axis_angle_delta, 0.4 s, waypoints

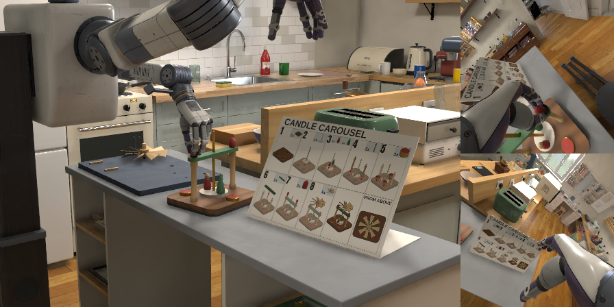R 409 -395 506, 0 0 -100, 100 0 0, 96, tips 15 -12 123, 21 106 124, 4 106 125, -13 107 122, -28 104 102. L 405 -1 174, 0 0 -100, 0 100 0, 14, tips 15 -34 124, 23 -62 125, 6 -64 125, -10 -40 58, -21 -40 53. Base. Camera -543 -1424 563, 59 78 -23, 80 -60 0

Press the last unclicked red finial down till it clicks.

right position: 0.0 0.0 0.0
left position: 0.0 0.0 0.5; gripper: 0.0; thumb: 0.1 -1.2 -0.4; index: -0.1 0.5 -0.2; middle: 0.0 0.6 -0.2; ring: 0.0 -0.1 -0.2; little: 0.0 -0.1 -0.1
base: 0.0 0.0 0.0
